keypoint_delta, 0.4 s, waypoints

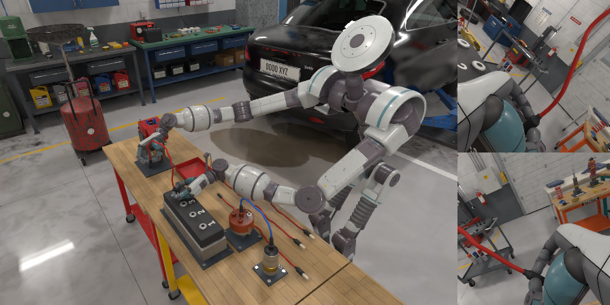R -408 787 1200, 21 60 -77, -96 0 -27, 0, tips 25 43 132, 27 70 135, 9 56 79. L -290 865 1073, -96 28 2, 2 1 100, 8, tips 26 -38 132, 27 -77 135, 9 -56 79. Base. Camera 1009, -2 52 85, 100 4 0

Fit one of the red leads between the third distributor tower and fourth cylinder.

R501500500504500501496500499t506524487i505476483m500500500 L507497499500500510499500492t499506501i499493500m500501511 B500500500
